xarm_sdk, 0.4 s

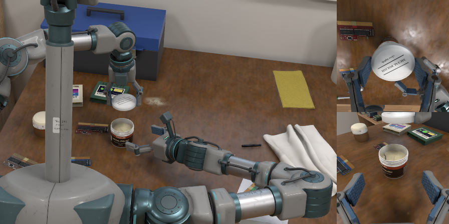R 499 -152 812, 61 74 -29, 77 -64 -1, 96. L 568 -98 884, 2 -6 -100, 2 -100 6, 73. Camera -733 -198 1878, 79 -2 -62, 3 -100 7
right.set_servo_cartesian([498.8, -151.7, 812.2, -178.9, -73.1, 49.4])
right.set_gripper_position(850)
left.set_servo_cartesian([568.2, -98.4, 884.3, 176.3, -0.8, 0.9])
left.set_gripper_position(643)

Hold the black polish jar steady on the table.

right.set_servo_cartesian([500.0, -150.2, 810.4, -178.4, -73.0, 48.5])
left.set_servo_cartesian([567.4, -98.7, 879.3, 179.6, 0.0, 1.6])
left.set_gripper_position(556)
